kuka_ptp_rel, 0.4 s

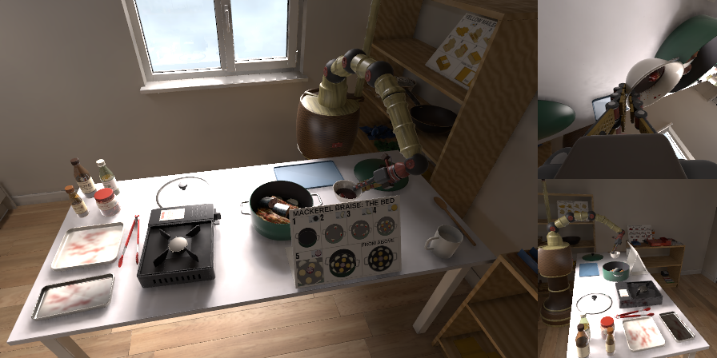R joints -2 59 16 50 -27 89 6, 688 -101 152, -48 -47 -74, 21 -88 43, 4. Torso joints 241. Base. Camera 1599 -663 1022, -76 14 -63, 19 98 -1

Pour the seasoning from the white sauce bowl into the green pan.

PTP_REL {A1 6.13, A2 -1.09, A3 -1.08, A4 -0.42, A5 0.23, A6 0.63, A7 -3.30}
GRIP(0.0)
